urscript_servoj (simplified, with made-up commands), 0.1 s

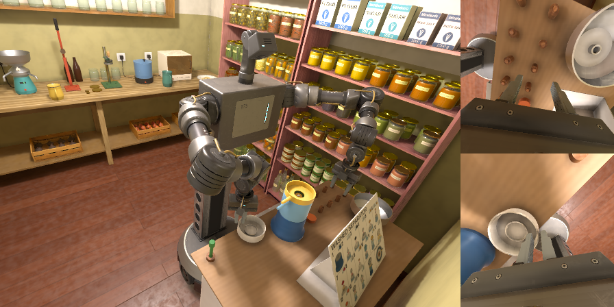R joints 95 26 -118 135 -68 -15 50, 355 -197 936, 0 0 -100, -57 -82 0, 16. L joints 102 41 -116 112 -70 2 75, 480 294 986, 0 0 -100, 100 9 0, 58. Torso joints 812. Base. Camera 817 -680 1685, -64 54 -55, 59 80 11
right: servoj([1.6546, 0.4545, -2.0669, 2.3565, -1.1802, -0.2658, 0.8666])
right: rq_move(218)
left: servoj([1.7869, 0.7104, -2.0258, 1.9579, -1.2220, 0.0383, 1.3094])
left: rq_move(122)
set_torso([0.812])
set_base([0.000, 0.000, 0.0000])

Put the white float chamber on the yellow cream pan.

right: servoj([1.6142, 0.4562, -2.0779, 2.3282, -1.1740, -0.3012, 0.8375])
left: servoj([1.7868, 0.7092, -2.0257, 1.9565, -1.2222, 0.0390, 1.3091])
set_base([0.000, 0.000, 0.0004])
